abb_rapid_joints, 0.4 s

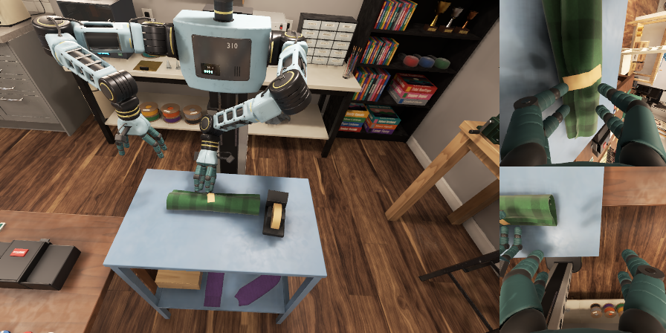R joints 107 66 -111 127 -88 82 -31, 383 -234 172, 0 0 -100, 0 -100 0, 109, tips 19 -63 131, 19 63 131, -19 63 131, -19 -62 131. L joints 91 1 -128 109 -148 77 127, 434 -34 56, 71 -6 -70, 70 -6 71, 40, tips 18 28 131, 19 -28 131, -19 -27 131, -19 28 131. Torso joints 758. Base. Camera 921 107 696, -69 2 -73, -4 100 6
T_ROB_R: MoveAbsJ [107.2,66.3,-111.2,126.8,-87.6,81.6,-31.1], vmax, fine, tool0;
T_ROB_R: g_MoveTo 109.5;
T_ROB_R: Set_thumb [18.8,-62.7,131.0];
T_ROB_R: Set_index [18.6,62.9,131.0];
T_ROB_R: Set_middle [-18.6,62.7,131.0];
T_ROB_R: Set_ring [-18.6,-62.4,131.4];
T_ROB_L: MoveAbsJ [90.8,0.5,-127.6,109.3,-147.5,76.8,127.3], vmax, fine, tool0;
T_ROB_L: g_MoveTo 40.1;
T_ROB_L: Set_thumb [18.5,28.5,130.9];
T_ROB_L: Set_index [18.6,-27.8,131.3];
T_ROB_L: Set_middle [-18.6,-27.5,131.5];
T_ROB_L: Set_ring [-18.6,28.2,131.3];
Set_torso [758.5];
Set_base [0.0,0.0,0.0];

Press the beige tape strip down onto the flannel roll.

T_ROB_R: MoveAbsJ [107.2,66.4,-111.2,126.8,-87.6,81.6,-31.1], vmax, fine, tool0;
T_ROB_R: g_MoveTo 110.0;
T_ROB_R: Set_thumb [18.8,-62.3,131.2];
T_ROB_R: Set_index [18.6,63.5,131.2];
T_ROB_R: Set_middle [-18.6,62.9,131.2];
T_ROB_R: Set_ring [-18.6,-62.7,131.3];
T_ROB_L: MoveAbsJ [89.7,0.3,-128.5,107.2,-148.9,75.8,127.3], vmax, fine, tool0;
T_ROB_L: g_MoveTo 40.7;
T_ROB_L: Set_thumb [18.4,29.1,130.7];
T_ROB_L: Set_index [18.6,-27.7,131.2];
T_ROB_L: Set_middle [-18.6,-27.5,131.4];
T_ROB_L: Set_ring [-18.6,28.7,131.7];
Set_base [-0.2,0.1,0.0];
